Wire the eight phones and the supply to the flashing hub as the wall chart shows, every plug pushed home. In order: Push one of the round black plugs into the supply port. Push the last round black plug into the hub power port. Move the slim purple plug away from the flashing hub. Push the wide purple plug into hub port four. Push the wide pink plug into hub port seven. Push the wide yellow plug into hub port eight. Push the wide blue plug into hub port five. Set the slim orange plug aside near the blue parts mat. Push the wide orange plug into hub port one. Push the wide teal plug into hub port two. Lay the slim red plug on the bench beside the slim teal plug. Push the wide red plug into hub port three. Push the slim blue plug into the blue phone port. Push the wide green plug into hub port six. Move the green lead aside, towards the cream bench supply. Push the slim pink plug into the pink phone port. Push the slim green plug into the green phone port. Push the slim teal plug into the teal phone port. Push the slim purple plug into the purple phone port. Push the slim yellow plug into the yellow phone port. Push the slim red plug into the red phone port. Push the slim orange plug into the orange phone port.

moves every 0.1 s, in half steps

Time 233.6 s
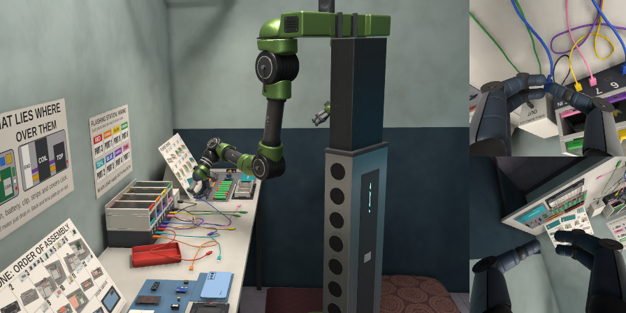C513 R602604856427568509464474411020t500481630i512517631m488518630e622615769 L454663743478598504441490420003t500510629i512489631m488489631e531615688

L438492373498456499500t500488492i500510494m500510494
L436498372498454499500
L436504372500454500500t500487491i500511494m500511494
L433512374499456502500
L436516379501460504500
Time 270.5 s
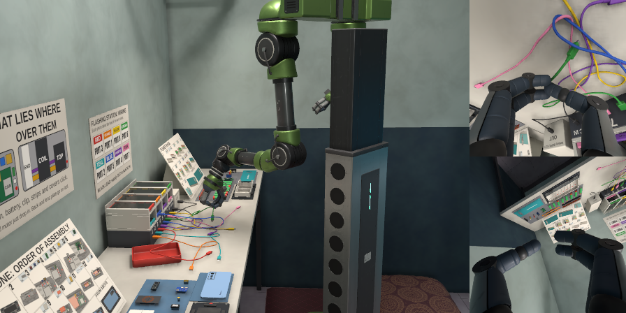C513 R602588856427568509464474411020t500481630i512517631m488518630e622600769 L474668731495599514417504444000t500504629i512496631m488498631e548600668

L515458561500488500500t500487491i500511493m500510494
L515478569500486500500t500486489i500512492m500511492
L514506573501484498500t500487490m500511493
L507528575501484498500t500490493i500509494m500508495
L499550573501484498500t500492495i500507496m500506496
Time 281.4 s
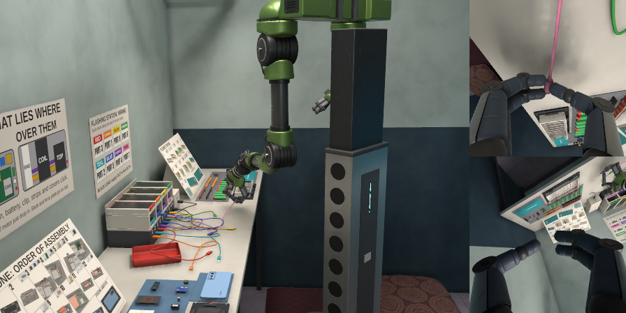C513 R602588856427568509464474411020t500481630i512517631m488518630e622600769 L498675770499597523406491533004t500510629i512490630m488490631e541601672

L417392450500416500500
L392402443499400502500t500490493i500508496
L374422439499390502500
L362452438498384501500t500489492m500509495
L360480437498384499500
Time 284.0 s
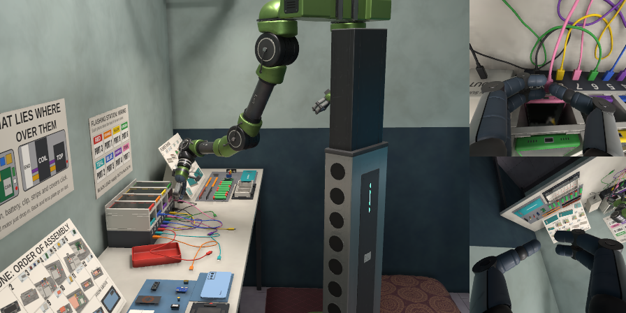C513 R602588856427568509464474411020t500481630i512517631m488518630e622600769 L434665745479597493489491401003t500510629i512490631m488490631e507590708

L485502502
L489502501
L492500500
L492500498
L490500499
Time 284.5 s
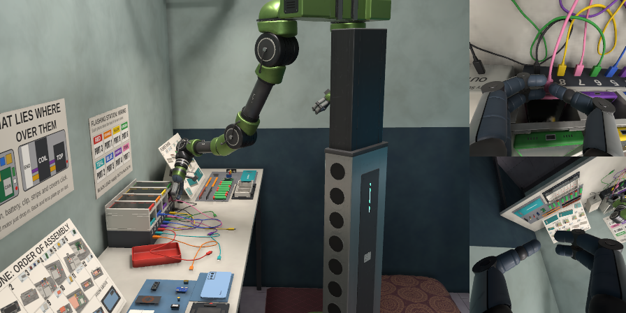C513 R602588856427568509464474411020t500481630i512517631m488518630e622600769 L431665745479597493489490401003t500510629i512490631m488490631e505589710

L490500499
hold
L492498500
hold
hold
hold
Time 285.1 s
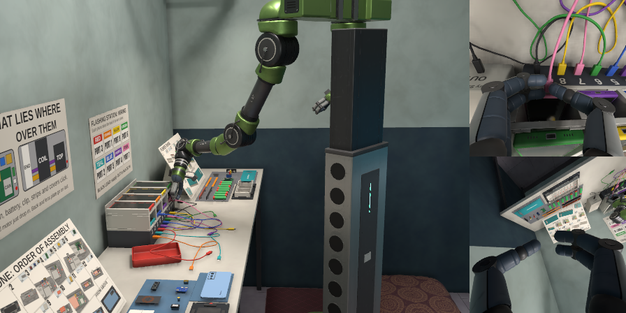C513 R602588856427568509464474411020t500481630i512517631m488518630e622600769 L431665746479598493489490401003t500510629i512490631m488490631e504588710

L490500499
L485498500
L485498500501500502500
hold
L492498500
L496498499
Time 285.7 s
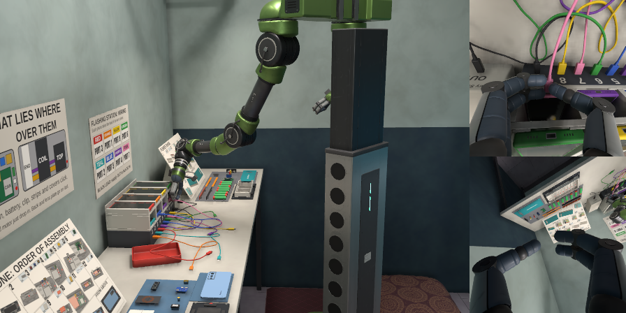C513 R603588856427568509464474411020t500481630i512517631m488518630e622600769 L430665746479597493489490401003t500510629i512490631m488490631e504588710

hold
L496500499
hold
hold
L503500497
L509500497
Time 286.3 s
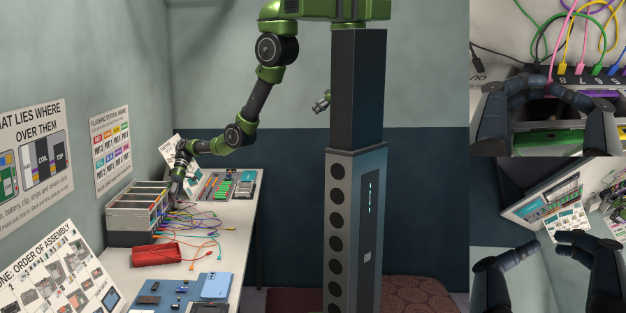C513 R602588856427568509464474411020t500481630i512517631m488518630e622600769 L430665746478597493489491401003t500510629i512490631m488490631e505589710

L518500495
L526500495t500485489m500512493
L535500494t500484488
L537500496
L526502495
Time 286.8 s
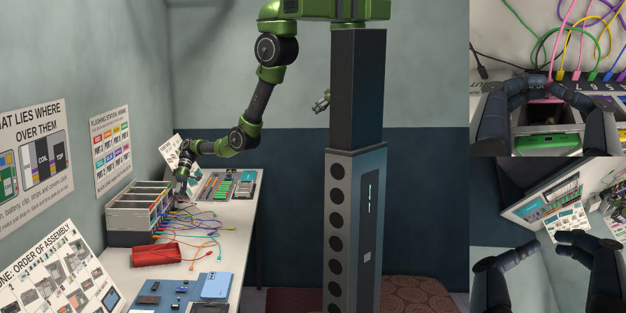C513 R602588856427568509464474411020t500481630i512517631m488518630e622600769 L436665745478597493489491401003t500510629i512490631m488490631e509592707

hold
hold
hold
hold
L522486511500502500500
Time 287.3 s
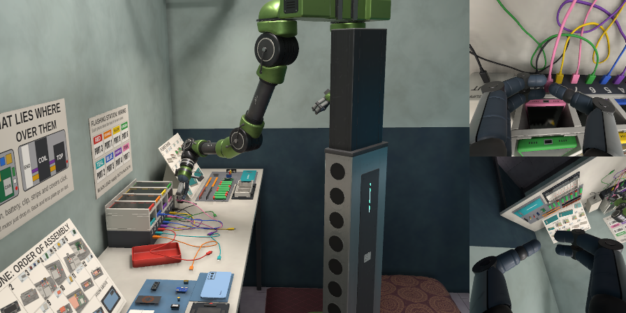C513 R602588856427568509464474411020t500481630i512517631m488518630e622600769 L437665745478597493489491401003t500510629i512490631m488490631e511592706

L547472525499506502500
L580470541499512502500
L603480547499520502500t500484487i500513492m500513492
L615502547499526502500
L618524544500532500500
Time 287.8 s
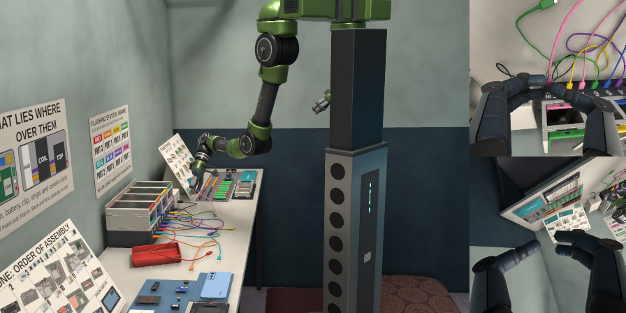C513 R602588856427568509464474411020t500481630i512517631m488518630e622600769 L454660753476597495478490403003t500510628i512490631m488490631e521596703

L618544537499534498500
L617556535499538496500
L613566534499540496500
L607568532501540496500
L588560526502534499500
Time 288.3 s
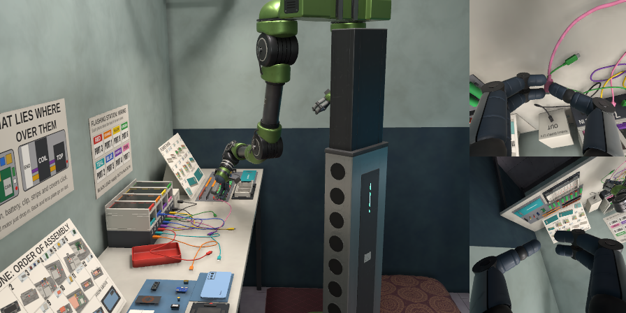C513 R602588856427568509464474411020t500481630i512517631m488518630e622600769 L480672762477597501451489413003t500510628i512490631m488490631e531598699

L562550523502526499500
L514544529502514499500
L470540537
L446534540502502499500
L445528538
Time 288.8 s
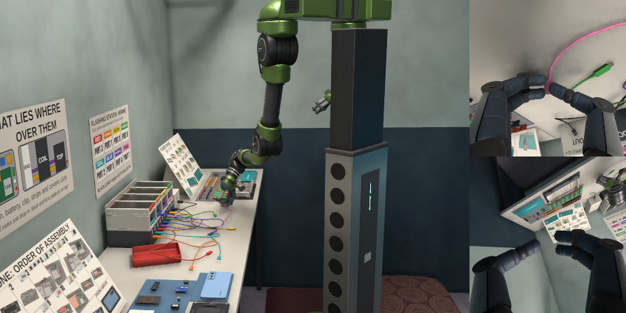C513 R602588856427568509464474411020t500481630i512517631m488518630e622600769 L483682770478597505441490420003t500510628i512490631m488490631e530596706

L460520528
L474514517
L488508507
hold
hold
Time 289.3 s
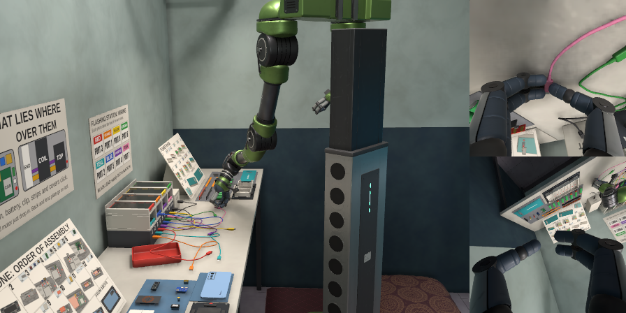C513 R602588856427568509464474411020t500481630i512517631m488518630e622600769 L477685774478597505441491420003t500510628i512490631m488490631e526593713

hold
hold
L501496498
L503490497
L506478493
L505462491500498500500
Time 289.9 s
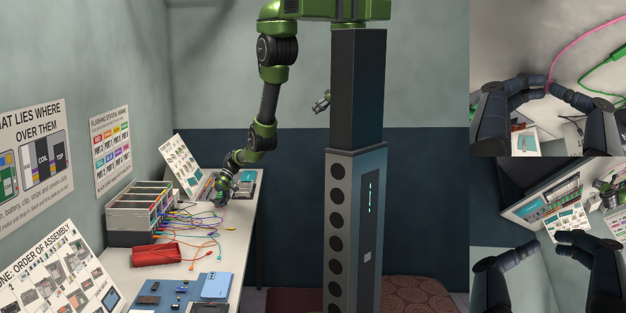C513 R602588856427568509464474411020t500481630i512517631m488518630e622600769 L477683774478597505441491420003t500510628i512490631m488490631e527594712

L486436477500490500500
L460410461500480500500
L432398436500470500500
L415398416500464500500
L399420411499460502500
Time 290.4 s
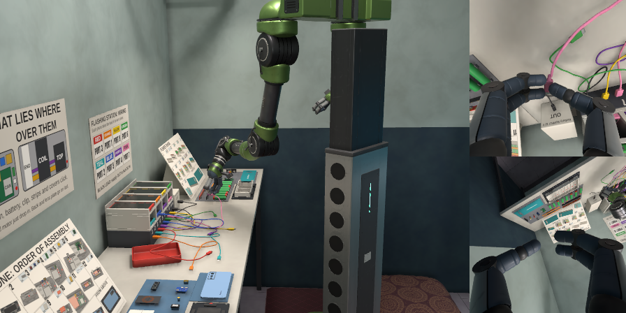C513 R602588856427568509464474411020t500481630i512517631m488518630e622600769 L468664764477597502455491411003t500510628i512490631m488490631e527597702

L391450417499456502500
L381492425498456501500
L379524430498460499500
L399538447498470499500
L428538462500480500500
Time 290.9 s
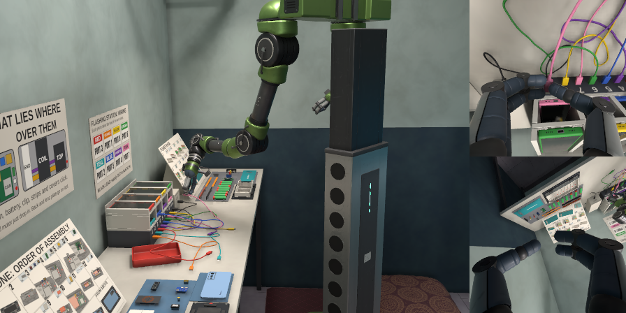C513 R602588856427568509464474411020t500481630i512517631m488518630e622600769 L442661748478597495484491402003t500510628i512490631m488490631e515594705

L459526475500488500500
L477516485
hold
L497504497
hold
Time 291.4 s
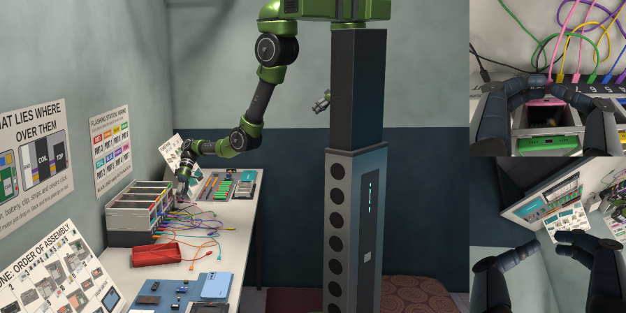C513 R602588856427568509464474411020t500481630i512517631m488518630e622600769 L437665745479597493489491401003t500510628i512490631m488490631e510592707

hold
hold
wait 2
L488500498
L478500498
L473500498
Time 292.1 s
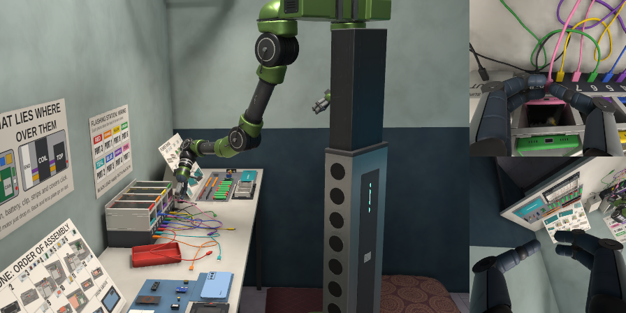C513 R602588856427568509464474411020t500481630i512517631m488518630e622600769 L435665745478597493489491401003t500510628i512490631m488490631e509591708

L479502500500498500500t500484489i500514491
L485502502
L489502501
L492500500
L492500500
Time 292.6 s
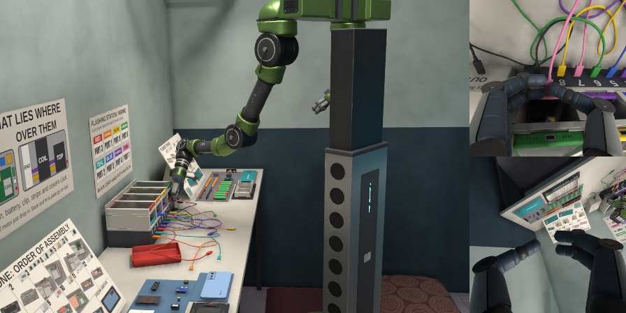C513 R602588856427568509464474411020t500481630i512517631m488518630e622600769 L431665745479597493490491401003t500510628i512490631m488490631e505589709

L490500499
L490498499
hold
hold
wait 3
L488498498
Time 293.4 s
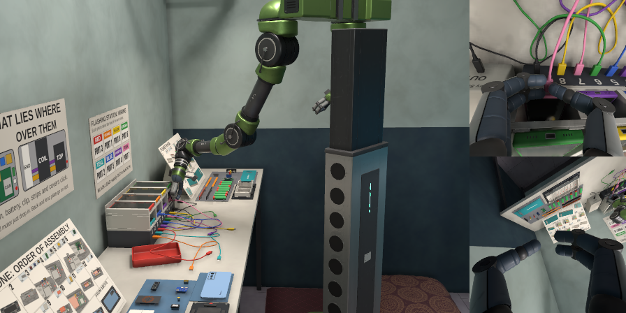C513 R602588856427568509464474411020t500481630i512517631m488518630e622600769 L431665745479598493489491401003t500510628i512490631m488490631e505589710

L485498500
L485498500
hold
L492498500501500502500
L496500499
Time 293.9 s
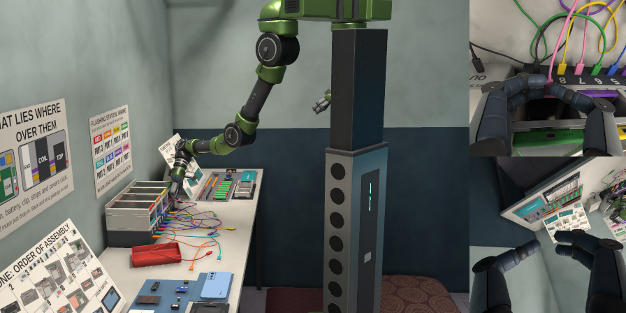C513 R603588856427568509464474411020t500481630i512517631m488518630e622600769 L430665745479597493489491401003t500510628i512490631m488490631e504588710

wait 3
L497498497
hold
hold
L496500499t500488492i500511493m500510494
Lt500496497i500504498m500504498
